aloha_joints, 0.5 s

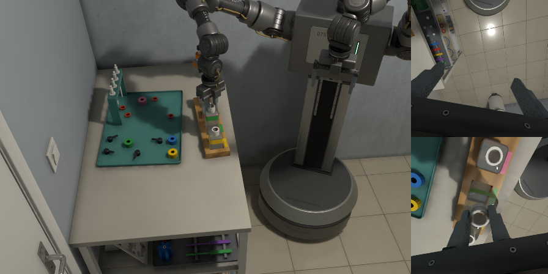R joints -39 127 29 123 -61 15 89, 418 -422 155, 0 0 -100, -86 51 0, 28. L joints 158 -5 -137 94 -27 63 -162, 457 22 399, 0 0 -100, 0 100 0, 110. Torso joints 744. Base. Camera 1636 48 1289, -65 -27 -71, -35 94 -4
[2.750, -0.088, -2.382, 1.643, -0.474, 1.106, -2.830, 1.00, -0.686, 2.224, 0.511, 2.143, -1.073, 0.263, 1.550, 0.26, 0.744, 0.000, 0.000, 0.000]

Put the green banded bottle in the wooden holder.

[2.749, -0.088, -2.383, 1.642, -0.474, 1.107, -2.831, 1.00, -0.706, 2.223, 0.508, 2.144, -1.060, 0.241, 1.552, 0.21, 0.744, 0.000, 0.000, 0.000]
